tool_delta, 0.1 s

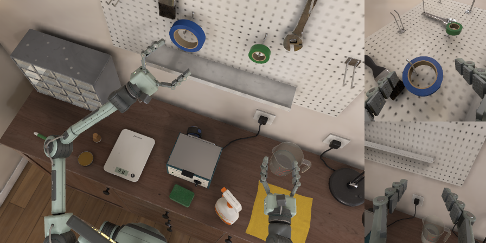R 308 1002 318, 15 9 98, 99 1 -15, 78. L -16 832 609, 79 -49 38, 61 69 -38, 116. Camera 1442, 0 91 42, 100 0 0

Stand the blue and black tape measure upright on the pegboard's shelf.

R500500500500500500500 L504527465485493490460
